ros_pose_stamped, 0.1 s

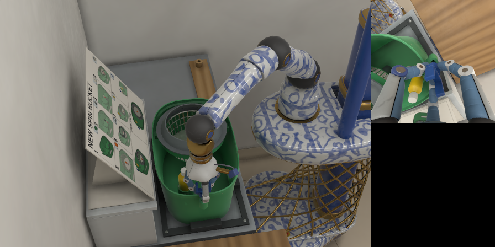R 470 396 238, -1 5 -100, 86 51 1, 16, tips 0 -15 145, 15 9 145, -14 8 144. Base. Camera 589 1216 1386, -7 -69 -72, -99 14 -4
pose: {position: {x: 0.4703, y: 0.3963, z: 0.2377}, orientation: {x: -0.495, y: -0.868, z: -0.019, w: 0.019}}
gripper: {position: 0.0165}
thumb: {thumb_x: 0.0000, thumb_y: -0.0150, thumb_z: 0.1445}
index: {index_x: 0.0151, index_y: 0.0093, index_z: 0.1450}
middle: {middle_x: -0.0136, middle_y: 0.0083, middle_z: 0.1445}
base: {forward: 0.0000, left: 0.0000, turn_left: 0.000}

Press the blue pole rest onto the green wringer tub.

pose: {position: {x: 0.4704, y: 0.3951, z: 0.2274}, orientation: {x: -0.494, y: -0.869, z: -0.021, w: 0.021}}
gripper: {position: 0.0312}
thumb: {thumb_x: 0.0000, thumb_y: 0.0157, thumb_z: 0.1228}
index: {index_x: -0.0240, index_y: -0.0147, index_z: 0.1070}
middle: {middle_x: 0.0251, middle_y: -0.0110, middle_z: 0.1095}
base: {forward: -0.0001, left: 0.0001, turn_left: 0.000}
